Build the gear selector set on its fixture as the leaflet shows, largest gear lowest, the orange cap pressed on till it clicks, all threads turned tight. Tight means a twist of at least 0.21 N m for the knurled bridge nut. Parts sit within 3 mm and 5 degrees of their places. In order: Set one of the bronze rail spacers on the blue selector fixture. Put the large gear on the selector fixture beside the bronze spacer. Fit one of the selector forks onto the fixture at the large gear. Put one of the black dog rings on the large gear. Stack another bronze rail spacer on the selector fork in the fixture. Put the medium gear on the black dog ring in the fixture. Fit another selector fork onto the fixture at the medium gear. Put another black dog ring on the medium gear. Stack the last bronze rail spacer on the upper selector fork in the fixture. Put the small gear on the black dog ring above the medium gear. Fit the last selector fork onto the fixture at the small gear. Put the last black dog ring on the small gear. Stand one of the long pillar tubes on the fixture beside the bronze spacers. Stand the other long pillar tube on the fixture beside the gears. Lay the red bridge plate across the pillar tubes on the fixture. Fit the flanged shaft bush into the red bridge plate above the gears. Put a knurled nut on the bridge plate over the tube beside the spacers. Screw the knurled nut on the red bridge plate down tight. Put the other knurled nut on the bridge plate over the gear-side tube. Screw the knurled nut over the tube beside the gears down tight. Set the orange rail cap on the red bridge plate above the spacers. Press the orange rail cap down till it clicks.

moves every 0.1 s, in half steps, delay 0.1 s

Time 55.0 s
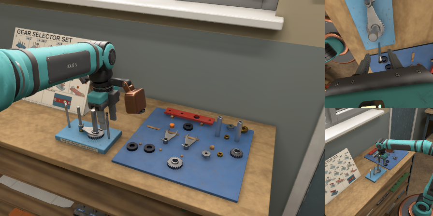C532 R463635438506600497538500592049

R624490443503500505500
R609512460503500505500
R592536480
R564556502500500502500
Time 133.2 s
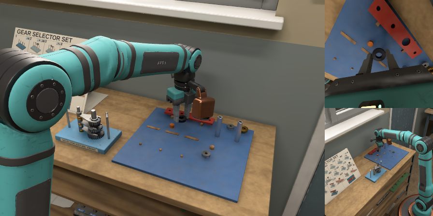C532 R520643462500600500582500557037

R359446470502468500500
R358446468502468500500
R360446468500468502500
R358446468500468502500
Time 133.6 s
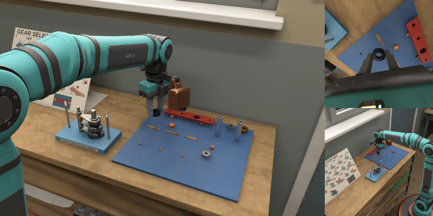C532 R495634456500600500570500572037

R357446469500468502500
R357446469500468502500
R359446470500468500500
R367450470500470502500
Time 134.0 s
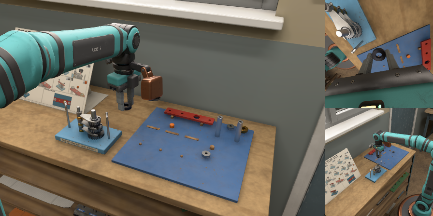C532 R471624451500600500554500584037

R379458471501472502500
R405482478501478502500
R428506484500484502500
R459524491500490502500
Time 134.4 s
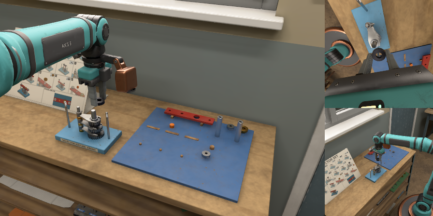C532 R451619446500600500540500592037

R481526495
R494516499
R499506498
hold
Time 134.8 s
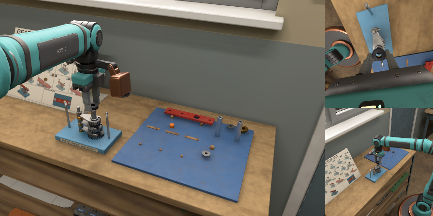C532 R447623446499600500537500593037

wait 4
R500498498
hold
hold
R500502498500500498500
R502508499499500498500
R502514499
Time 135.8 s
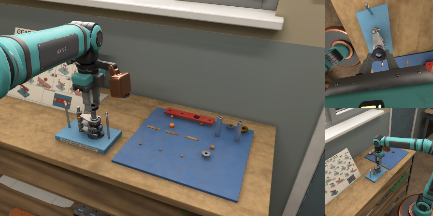C532 R447623446500600500537500593037

R500518498
R500524498
R499532498
R500536498
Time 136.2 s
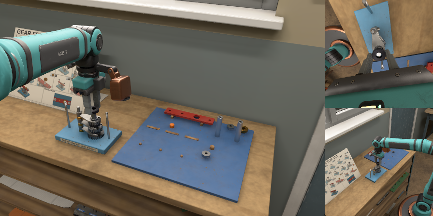C532 R447627446500600499537501593037

R500532498
R500518498
hold
hold
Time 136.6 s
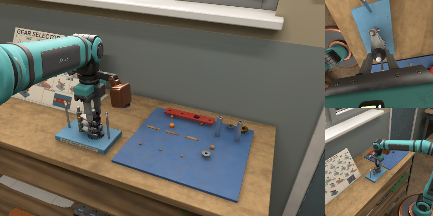C532 R447633446500600499537501593037

hold
R502498499500500500510
R502496499500500498507
R502484499
R504466499
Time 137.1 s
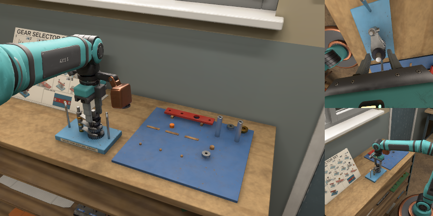C532 R448633446500600499537500593044

R521440499
R547422502
R586432503
R618456506500500500485
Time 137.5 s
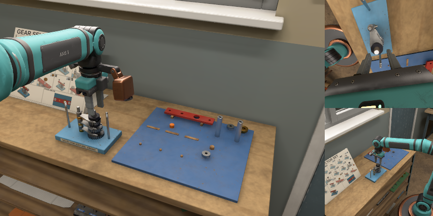C532 R451624446501600499537500593044

R643486508
R653500508
R657508507500500500500
R657508507
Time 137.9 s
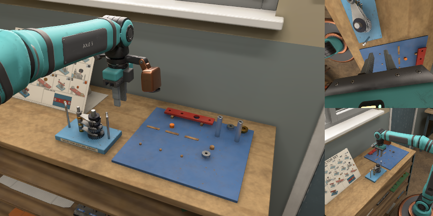C532 R473619448500600499537500593029

R657510507
R655508507
R655510507
R655510507
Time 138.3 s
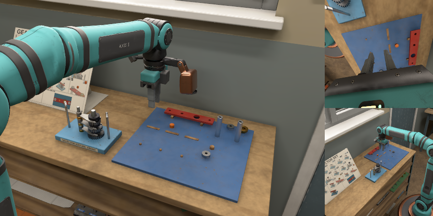C532 R501621449500600500537501593029

R655510507
R655508507
R653508508
R644508508
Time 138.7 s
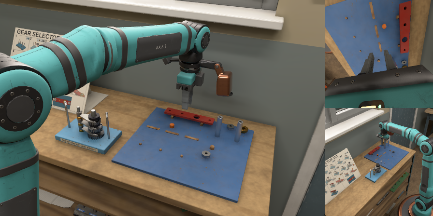C532 R528623451500600499537501593029

R624512507
R598516505
R562520501
R531522500
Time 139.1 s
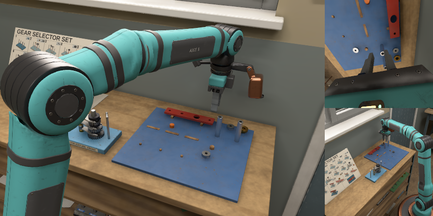C532 R551625452500600499537501593029

R509516498
hold
R498500500
hold
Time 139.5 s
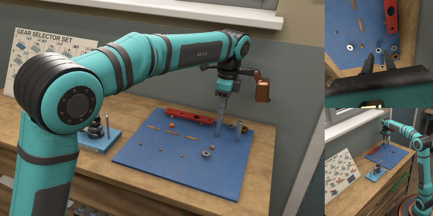C532 R556628452500600499537500593029

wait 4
R496496499
hold
hold
hold
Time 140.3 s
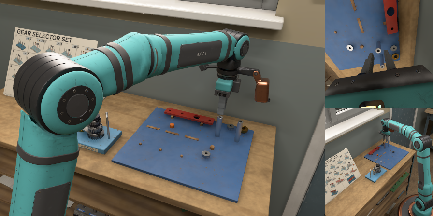C532 R555628452501600499537500593029

R497508497502500500500
R497520495
R495536495
R497544497
R496546499
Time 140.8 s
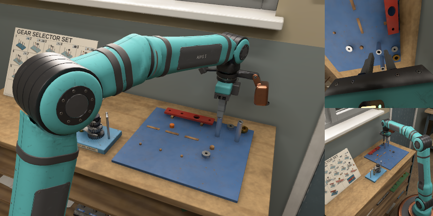C532 R555632452500600500537500593029

R496542499
R499532498
R499522498
hold
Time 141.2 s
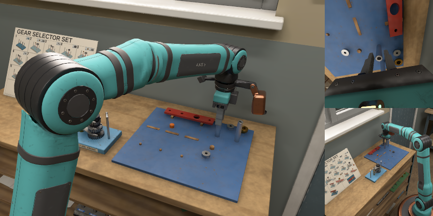C532 R555640452500600500537500593029

hold
hold
R496496499500500500480
hold
hold
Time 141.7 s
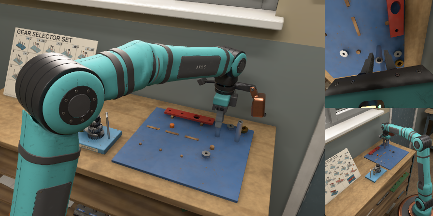C532 R555641452500600500537500593029

R499498498
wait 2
R499482498
R498464500
R498434500
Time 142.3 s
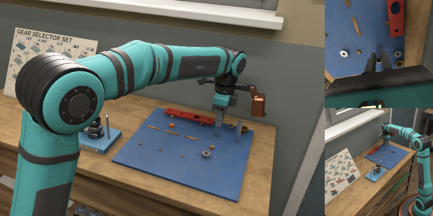C532 R555641452500600500537500593017

R492416498
R471422499
R442438500
R402458502
